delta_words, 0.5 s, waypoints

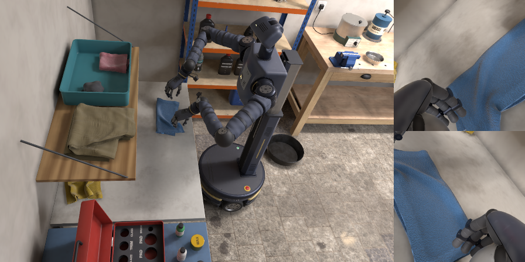R 30 1339 1527, 0 100 0, -80 0 -59, 29, tips 15 25 124, 21 69 126, 4 69 125, -13 70 121, -27 72 109. L 78 1335 1282, 0 100 0, 100 0 -3, 28, tips 15 -25 124, 21 -69 125, 4 -68 125, -12 -69 122, -28 -70 109. Base. Camera 2204, 10 73 68, 99 -13 0

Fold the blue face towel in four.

R away 1 cw 1 open 1t500501501i499500499m500500500r500500500l499501501 L left 1 up 5 near 1 tipright 1 open 1t500500500i500500500m500499500r500500500l500500500 B500500500
